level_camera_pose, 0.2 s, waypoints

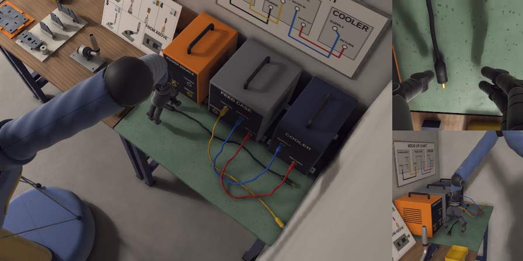R -149 1423 808, -5 100 5, -60 0 -80, 86, tips 0 -55 176, 15 53 178, -15 53 178. Base. Camera 2281, -1 90 45, 100 1 0
R463856452495600505440500420086t500500500i500500500m500500500 B500500500

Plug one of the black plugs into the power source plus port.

R463855452494600505440500420083t500505499i500496499m500496498
